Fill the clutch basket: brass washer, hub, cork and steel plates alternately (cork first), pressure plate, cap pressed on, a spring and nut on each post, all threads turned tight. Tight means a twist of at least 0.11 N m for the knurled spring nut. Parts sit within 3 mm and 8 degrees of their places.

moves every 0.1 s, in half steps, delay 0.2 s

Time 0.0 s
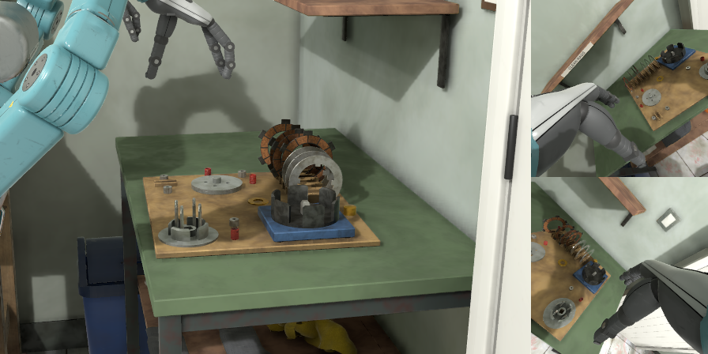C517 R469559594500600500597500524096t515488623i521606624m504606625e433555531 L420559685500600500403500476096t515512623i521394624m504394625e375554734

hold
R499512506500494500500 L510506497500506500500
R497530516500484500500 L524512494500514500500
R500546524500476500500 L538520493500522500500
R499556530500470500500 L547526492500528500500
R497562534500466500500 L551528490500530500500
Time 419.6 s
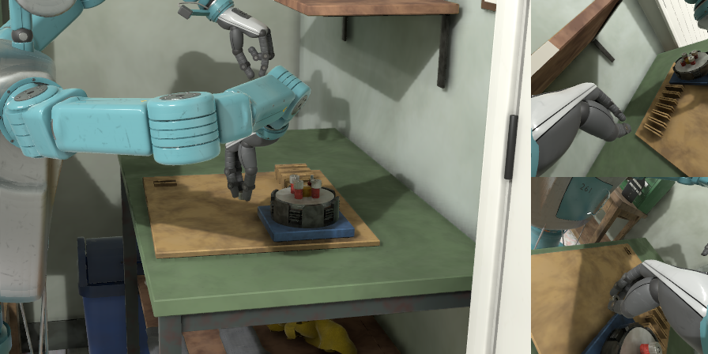C517 R491616621500600500447500585008t515535625i524557626m506559626e472569540 L494579700516599495405517527001t516465624i516441625m507457574e400537743

R581458511500488500500t500511496i499495498e534474567
R585472511500488500500t500512496m500493497
R587486511500490498500t500514496i498494498
R573500510498492498500
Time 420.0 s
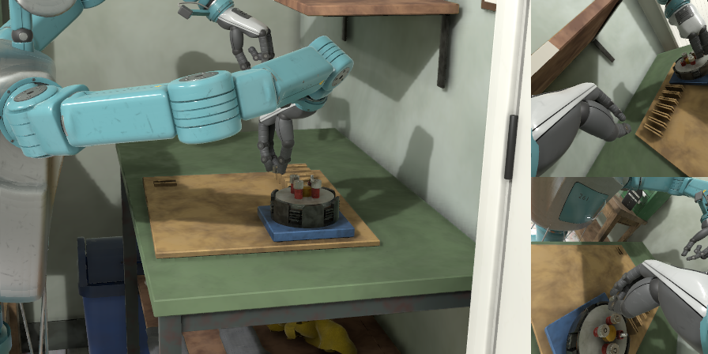C517 R505606623500600500440500580008t515535625i524557625m506559626e478565552 L494579700516599495405517527001t516465624i516441625m507457574e400537743

R547512506498494500500
R524514502
R510506501500500498500t501511496i499495498
R502502500t501509497m500494498
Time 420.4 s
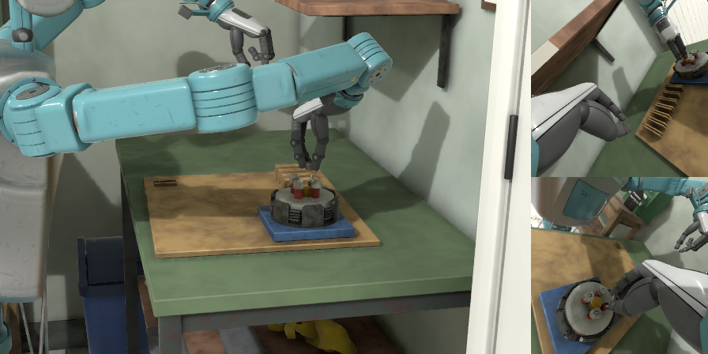C517 R520605625499600500435500576008t515535625i523557625m507559626e484564567 L495579700516599495405517527001t516465624i516441625m507457574e400537743

hold
Ri500496499
R500500500t501510497
hold
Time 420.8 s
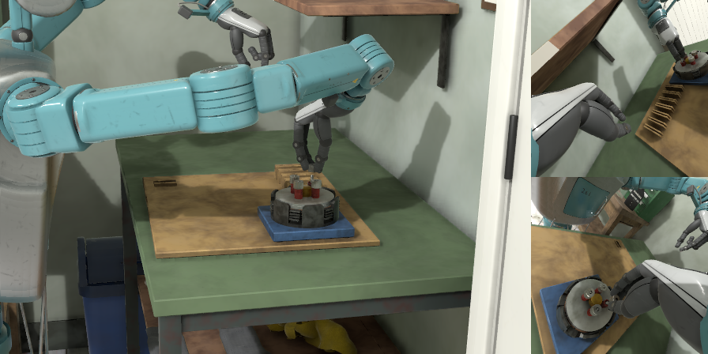C517 R521606625500600500435500576009t515535625i523557625m507559626e484565568 L494579700516599495405517527001t516465624i516441625m507457574e400537743

hold
R498506500
R498514502
R498518502
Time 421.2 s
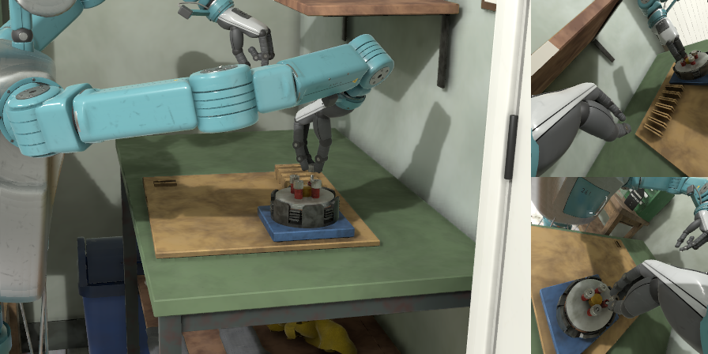C517 R521606625500600500435500576008t515535625i524557625m507559626e484565568 L494579700516599495405517527001t516465624i516441625m507457574e400537743

R498516500
R500512498
R500510500502506500500
R500506500500546500500e484494451
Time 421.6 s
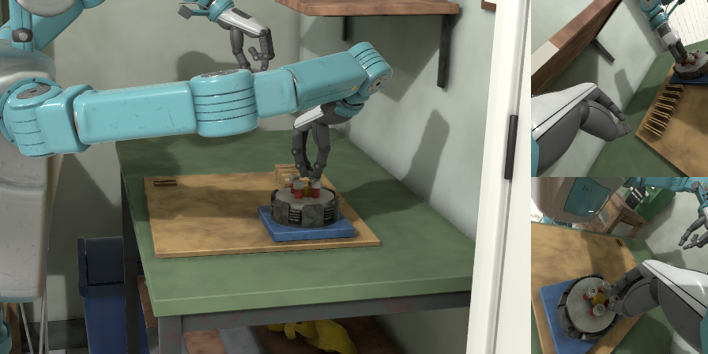C517 R521609625500600500435500576008t515535625i524557625m507559626e484566567 L495579700516599495405517527001t516465624i516441625m507457574e400537743

R500506500500588500500t501512496m499494497
R500506498500608500500t501514496i498496498
R500504498500610500500t501515495i498495498m499493497e455486415
R500504500500602500500e459474439 Le500500500
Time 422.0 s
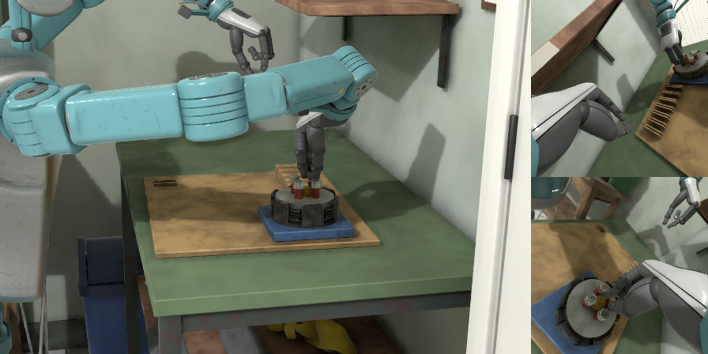C517 R521610625500600500472501596008t515535624i524556625m507559626e481566557 L494579700517599495405517527001t516465624i516441625m507457574e400537743

R500504500502594500500t502513496i499494498
R500504500502590500500
R500506500500588500500
R500506500500588500500e502498504
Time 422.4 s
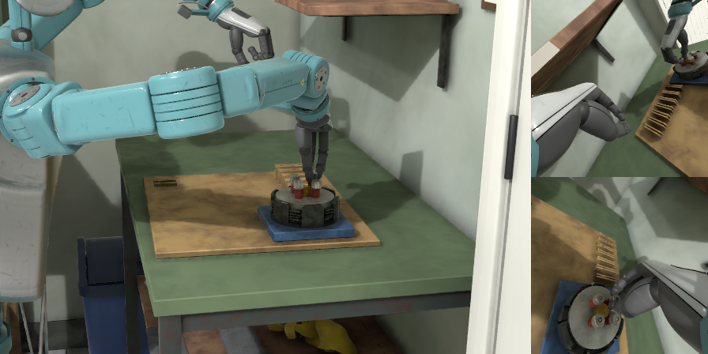C517 R520610625500600499544500590008t515536624i524557625m506559626e472561544 L494579700516599495405517527001t516465624i516441625m507457574e400537744

R500504500500594500500
R500506500500602500500
R500504500500608500500
R500504500500612500500
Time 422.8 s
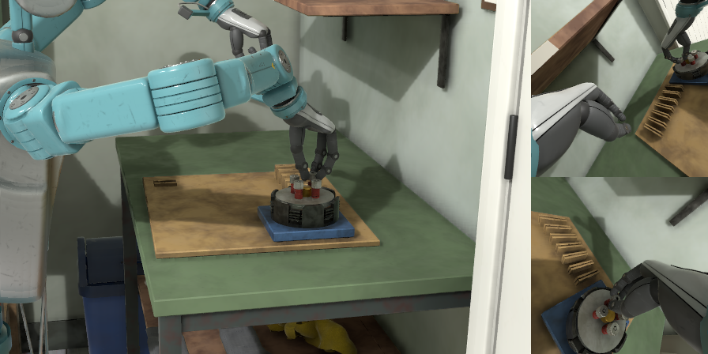C517 R520610626500600500590500543008t515536624i524557625m506559625e472559545 L494579700516599495405517527001t516465624i516441625m507457574e400538744

R502506500498614500500
R500506500498612500500e525470604
R500504498498612500500
R500504498498612500500e516494601
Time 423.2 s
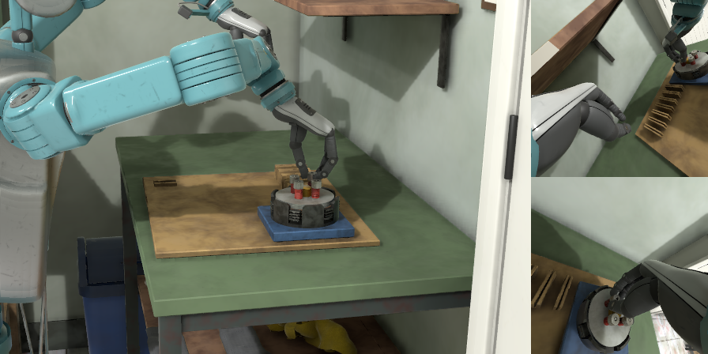C517 R521610626499600500593501463007t515536624i524557625m506559625e479553561 L494579700516599495405517527001t516465624i516441625m507457574e400538744

R500506498498614500500e510498597
R500506498498610500500e503500588
R498506500498576500500
R498504500500532500500
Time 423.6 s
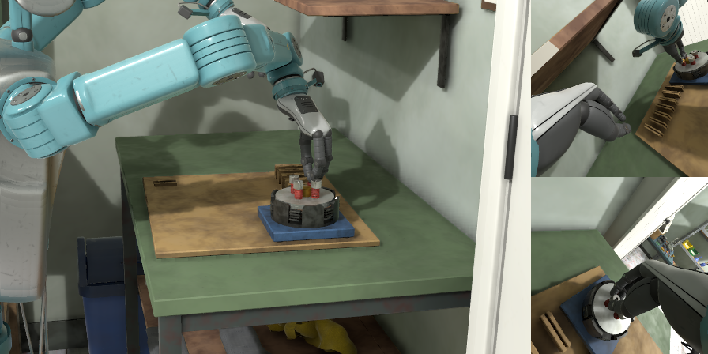C517 R521610626500600500536500407008t515535624i524557625m506559626e482550582 L494579700516599495405517527001t516465624i516441625m507457574e400537743

R498504498
hold
Rt500512496m500495498
Rt500505498i499498499m500498499
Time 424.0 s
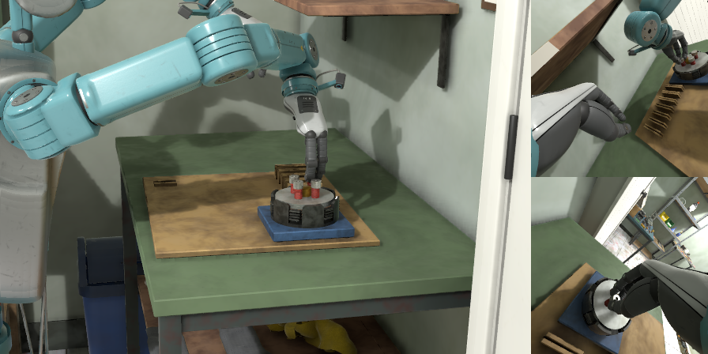C517 R521610626500600500513500401008t515535625i524557625m506558625e482551589 L494579700516599495405517527001t516465624i516441625m507457574e400538744

Rt500499500i500501500m500501500
Rt500499500m500501500
Rt500499500i500502500m500502500
Rt500498500i500502500m500502500
Rt500497500i500503500m500504500
Ri500503500m500504500
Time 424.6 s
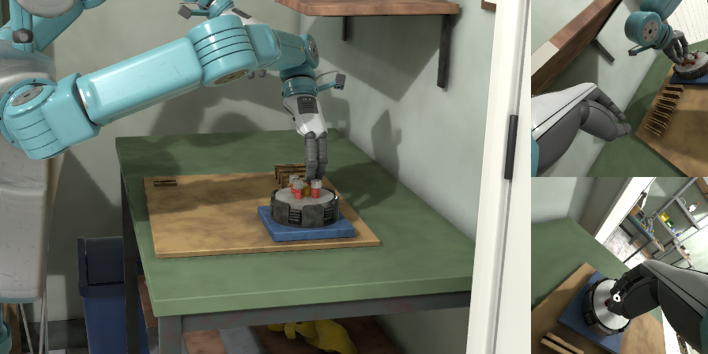C517 R521610626500600500513500401012t515533625i524559625m506560625e482551589 L494579700516599495405517527001t516465624i516441625m507457574e400538744

Rm500504501
Ri500501500m500504501
hold
R502498500i500499500
R502494500m500503501
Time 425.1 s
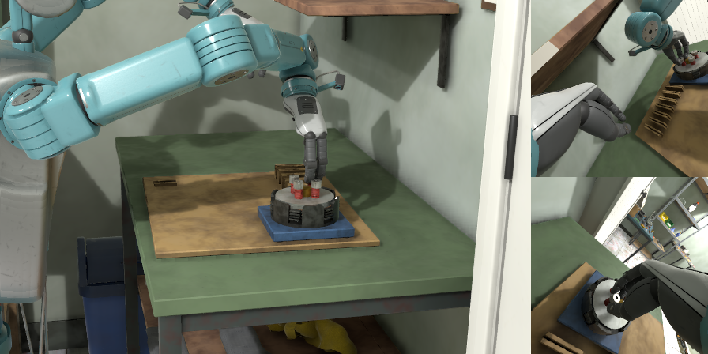C517 R521611626500600500513500401017t515530625i524562625m506563625e482551589 L494579700516599495405517527001t516465624i516441625m507457574e400538744

R500486500
R498480500m500501500
R498484500i500501500m500498500
R500494500
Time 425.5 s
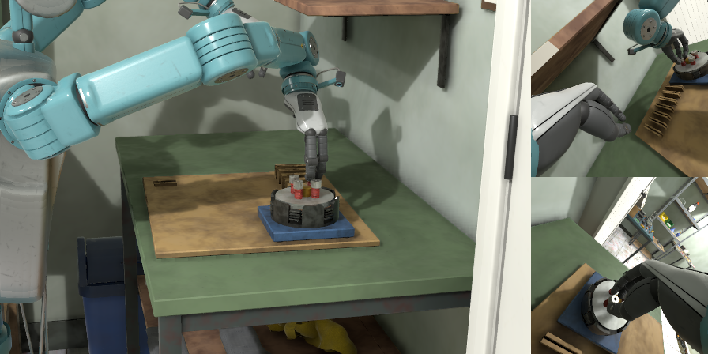C517 R521609626500600500513500401018t515530625i524561625m506566626e482550589 L495579700516599495405517527001t516465624i516441625m507457574e400538744

Rt500501500m500498500
hold
Rt500502500i499499500m500497499
R500498500t500506500i499495500m500494500e496492502
R500496500500498500500i500495500e493482507
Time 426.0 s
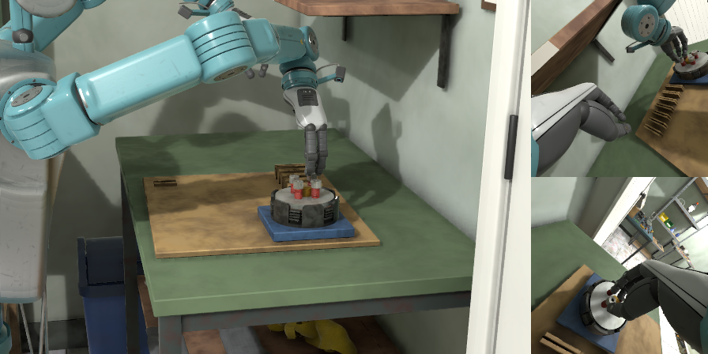C517 R521607626500600500513500401017t515531625i524562625m506563626e482549589 L494579700516599495405517527001t516465624i516441625m507457574e400538744

R500496500500464500500t500502500i500499500m500499500e489474483
R500498500500418500500t501511497i499495499m500495498
R498500498500394500500t500501500i500499500m500499500
R498500498500388500500
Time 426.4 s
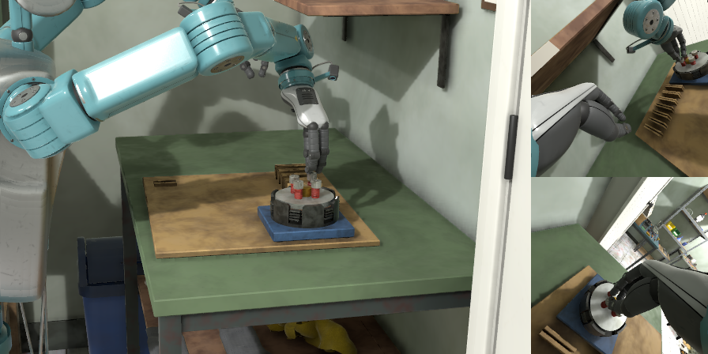C517 R521607626500600500532500405008t515536625i524559625m506558626e480546588 L494579700516599495405517527001t516465624i516441625m507457574e400537743

R498500500500388500500
R500500500500390500500e481518397
R500500498500390502500
R498500498500390502500e474538400
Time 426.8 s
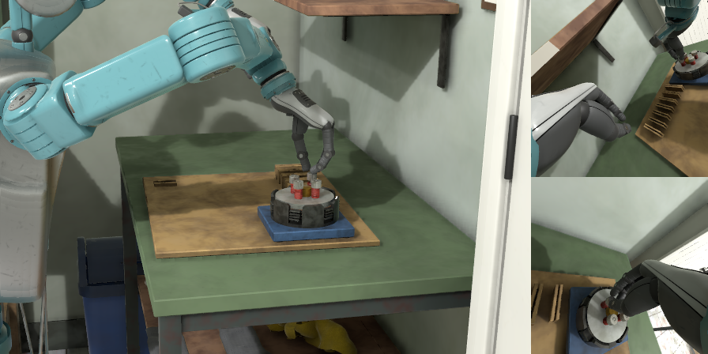C517 R520607626500600500592500460005t515537624i524557625m506557626e478546569 L494579700516599495405517527001t516465624i516441625m507457574e400538744

R500500498502392500500
R502500498502396500500
R502502496500402502500
R504500498500408502500e494526478
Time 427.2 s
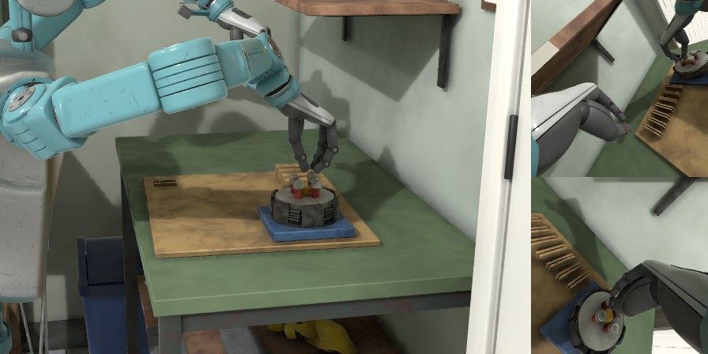C517 R520606626500600499592500539005t515537625i524557625m506557626e473553549 L494579700516599495405517527001t516465624i516441625m507457574e400537744

R504500500500410500500
R502500500500406500500e519544510 Le500500500
R502502498500402500500e532560527
R502504498500396500500
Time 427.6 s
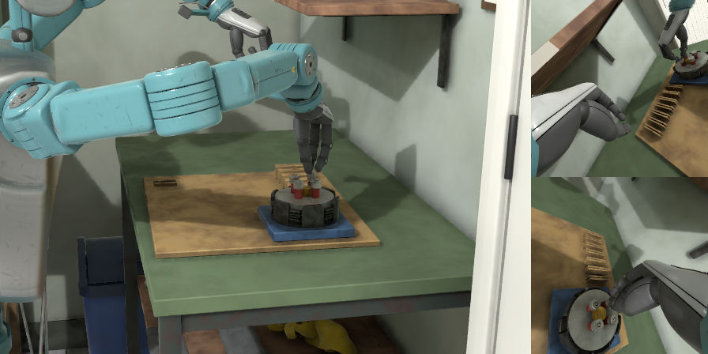C517 R520606625500600499546501589005t515537625i524557625m506557626e471560543 L494579700516599495405517527001t516465624i516441625m507457574e400537744

R502500500500392500500
R500498502502388500500
R500500502500390500500
R500510502500424500500
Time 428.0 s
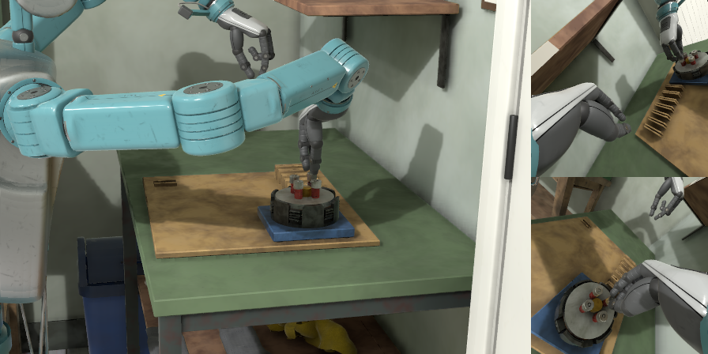C517 R521606625500600500471500596005t515537625i524557625m506557626e479569553 L494579700516599495405517527001t516465624i516441625m507457574e400538744

R498518502
R500514498498532498500e489500463
R500512498496582498500e471494414
R500510498498608500500e457494395
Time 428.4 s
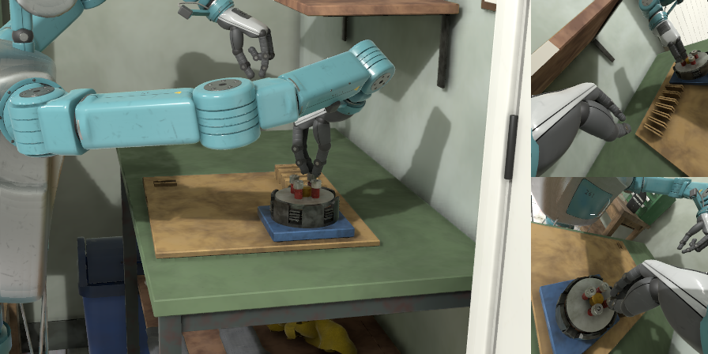C517 R521608626500600501435499576006t515536625i524557625m506557626e485570568 L494579700516599495405517527001t516465624i516441625m507457574e400538744

R500510498498614500500i500499500m501499499
R498510498500608500500
R498510498502600500500
R498510498502596500500
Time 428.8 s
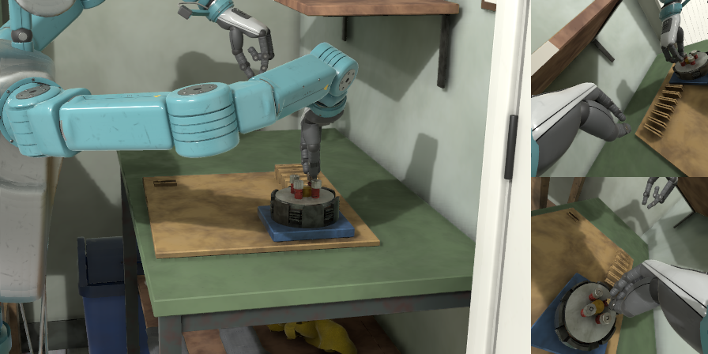C517 R521608625501600499506501600007t514536625i524558626m506558626e478569550 L494579700516599495405517527001t516465624i516441625m507457574e400538744

R498510500500594500500t502501500m500497500e487482485
R498510500500594502500t502501499m500497499e498476504
R498510500500600502500
R498510500500606500500i499498500m499497499
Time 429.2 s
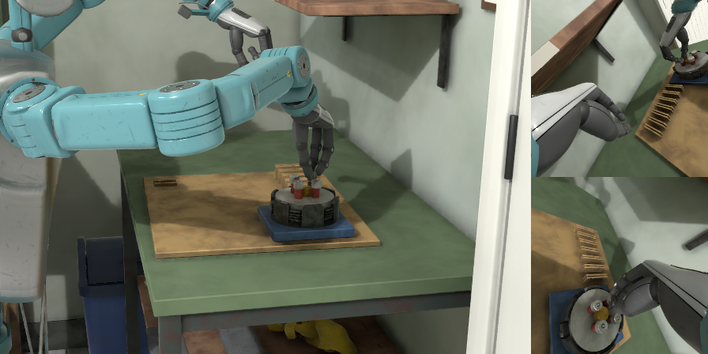C517 R521608625500600499569500573007t514536625i524557626m507558626e472566542 L494579700516599495405517527001t516465624i516441625m507457574e400538744

R498508500500610498500t502502500
R498508502500612498500t501502499i499497499e531466584
R498508502498614500500t500506498i499496498e530460598
R498508500498614500500e525466602
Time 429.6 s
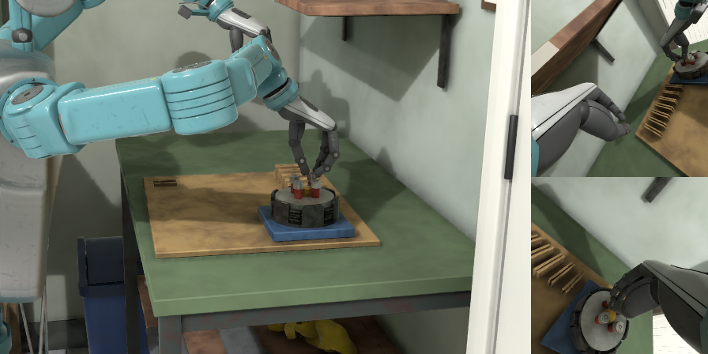C517 R520608626500600500600500503006t515536624i524557626m506557625e476561551 L494579700516599495405517527001t516465624i516441625m507457574e400538744

R498508502498614500500m500497499e519474607
R500508502498612500500t501504499e507466606 Le500500500
R500508500498612498500e498468600
R500508500498608498500e496480595
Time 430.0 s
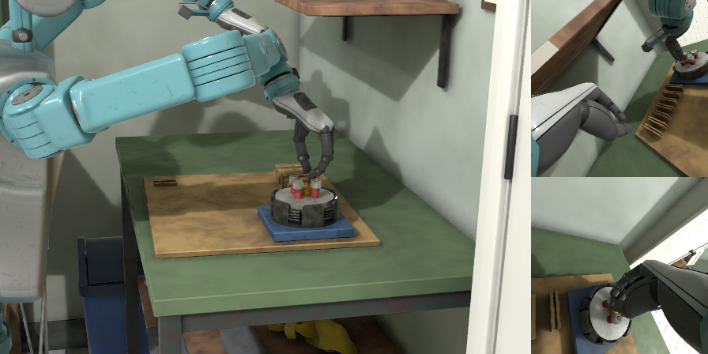C517 R520608626499600500569501428004t515538623i524557625m506557625e482554572 L494579700516599495405517527001t516465624i516441625m507457574e400538744

R500508500498572498500e497494558
R500506500e498498522
R500506500500506498500
hold
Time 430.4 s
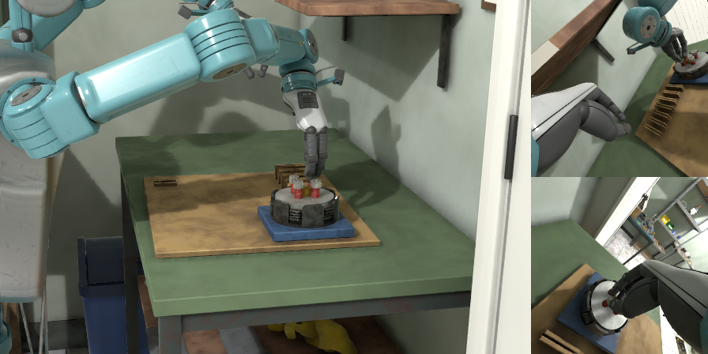C517 R521608626499600500514500401004t515538623i524557625m506557625e481549590 L494579700516599495405517527001t516465624i516441625m507457574e400538743

hold
R500498500
R500492500500492500500
R502492500500454498500
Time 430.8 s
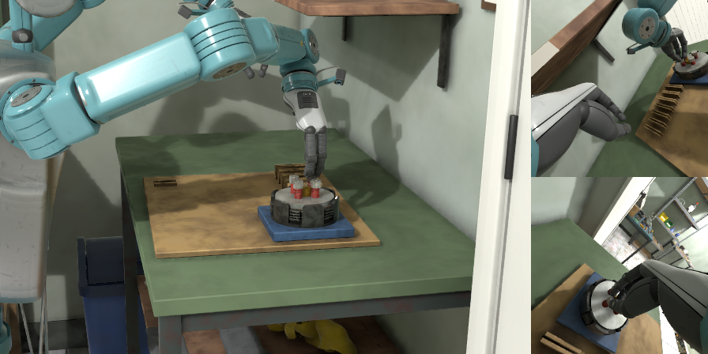C517 R520608626499600500513500401004t515538623i524557625m506557625e481549590 L494579700516599495405517527001t516465624i516441625m507457574e400538744

R502496500500412498500t500503499m500497498
R500498498502392500500t500503499i500498499e485478415
R498500498502390500500t499495502i501503501m500502501
R498500498500390500500
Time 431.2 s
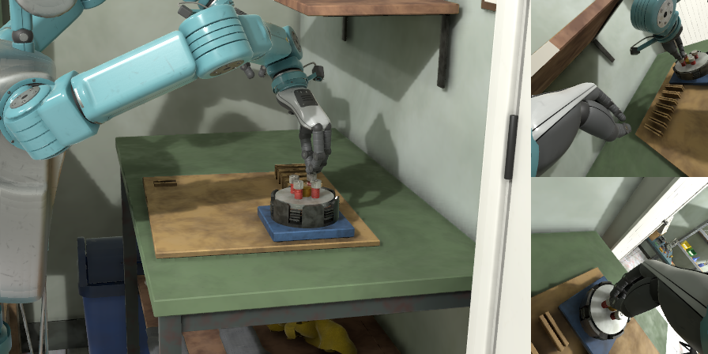C517 R520607626500600500554500416000t516542622i523554624m506554624e480546583 L494579700516599495405517527001t516465624i516441625m507457574e400538744

R500500498500390500500e479518397
R500500498500390500500t500498501
R500500498500390500500
R502500498500392500500
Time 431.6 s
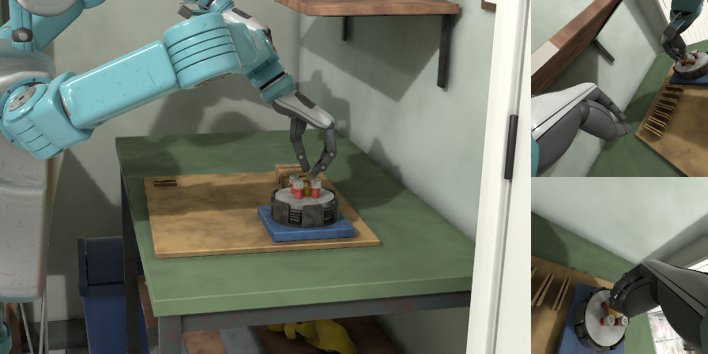C517 R520607626500600500599500483005t515537624i524557625m506557625e476547563 L495579700516599495405517527001t516465624i516441625m507457574e400537744

R502502498502396502500e477540436
R502500498502402502500
R502500498500408500500
R502500498500410500500e510538495
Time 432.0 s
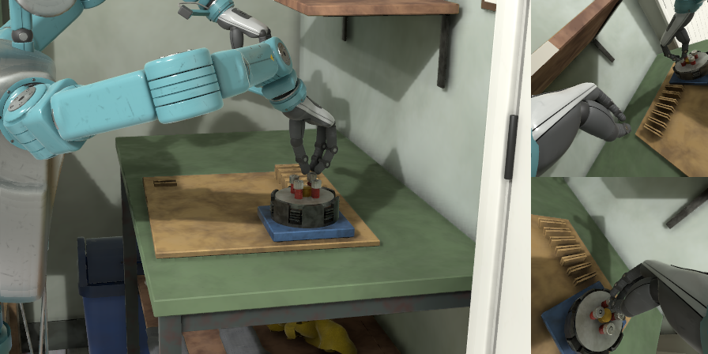C517 R520607625500600500581500558005t515537624i524557625m506557625e471556545 L494579700516599495405517527001t516465624i516441625m507457574e400538744

R502500500500408500500e523548514 Le500500500
R504502500500402500500
R502502500500396500500
R500500500500390500500
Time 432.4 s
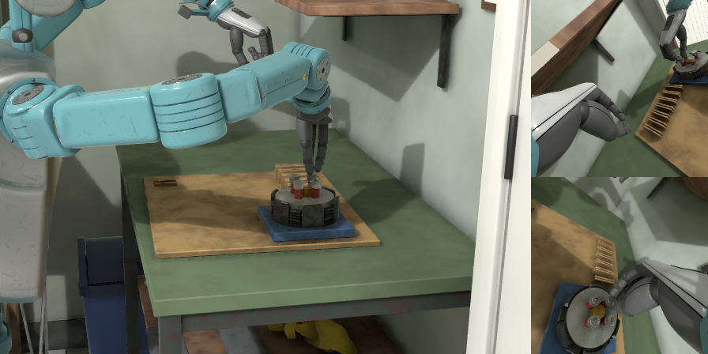C517 R520607625500600499535500594005t515537624i524557625m506557626e473564544 L494579700516599495405517527001t516465624i516441625m507457574e400538744

R500500502500388500500
R502502502500388500500
R500502502500388500500e533494626
R500502502500394500500
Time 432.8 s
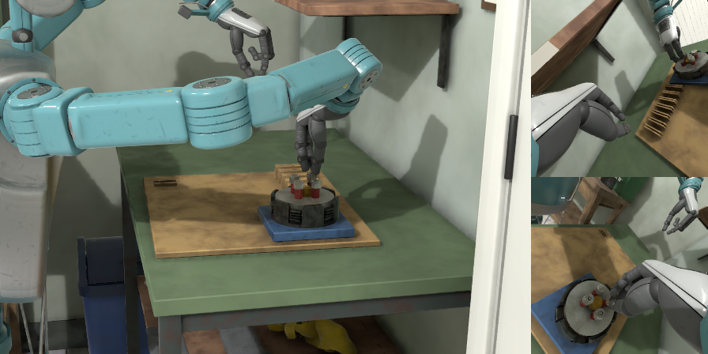C517 R521607625500600500457500591005t515537624i524557625m506557626e482568559 L494579700516599495405517527001t516465624i516441625m507457574e400538744

R500508502498434498500
R500518500498484498500
R502516496496542498500
R500512496496586498500
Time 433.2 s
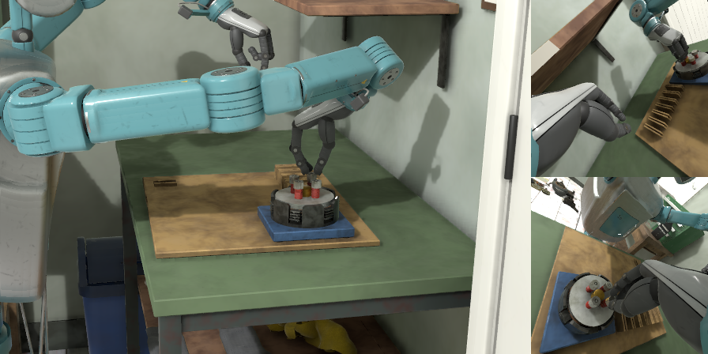C517 R521608626499600501409499542005t515537624i524557625m506557626e487568582 L494579700516599495405517527001t516465624i516441625m507457574e400538744

R500510496498608500500e471504372
R500510496500614500500t502502499e462500377
R500508498500616500500t503502499i499499500m500498499e457498393
R500508498500614500500t503503499e454494409
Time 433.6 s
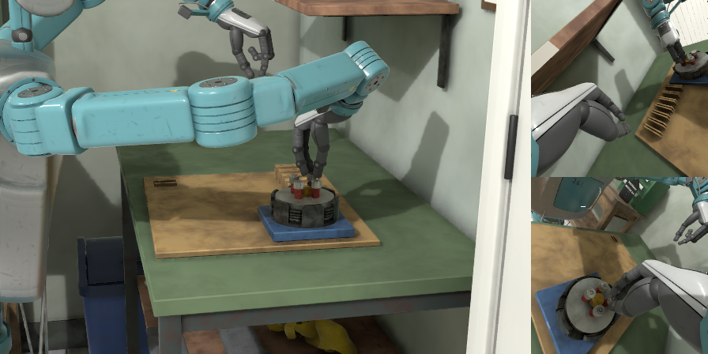C517 R521608625501600500450500587008t513535625i524557625m506558626e484569564 L494579700516599495405517527001t516465624i516441625m507457574e400538744

R498508498500606502500t503503500e458492429
R498508498502598502500e468488453
R498508498500594500500t502504500
R498508498500594500500i499497500
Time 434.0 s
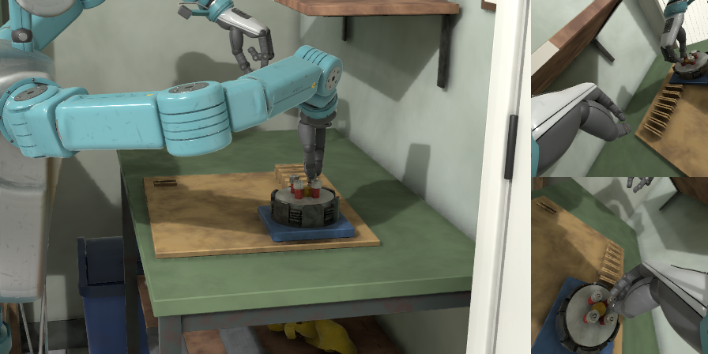C517 R521609625500600499528501596008t515535625i524558626m506558625e475567546 L494579700516599495405517527001t516465624i516441625m507457574e400538744

R498510500500596500500t502504499m501497499
R498510502500602500500
R498508502500606500500t502504499i499496499e522468550
R498508502500610498500t502505499i499496498m500497499e530464570
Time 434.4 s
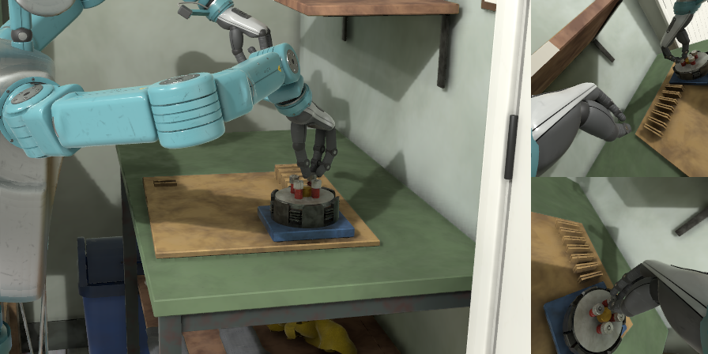C517 R520608625500600500583501556008t515536625i524559627m507558625e472564543 L494579700516599495405517527001t516465624i516441625m507457574e400537744

R498508500500578498500i499496498e523474560
R498508500500534500500i500496498m499496499e510490527
R498508498500508500500t502506498
hold
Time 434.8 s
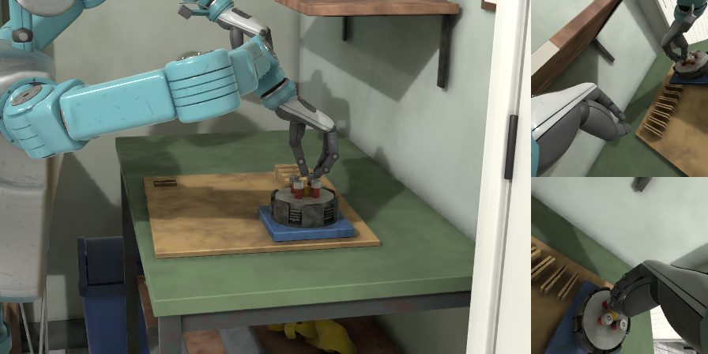C517 R520608626500600500600500496008t515535625i524558626m507558625e477558554 L494579700516599495405517527001t516465624i516441625m507457574e400538744

Rt502506498i499495499
R500500500
hold
Rt502507498i498495498
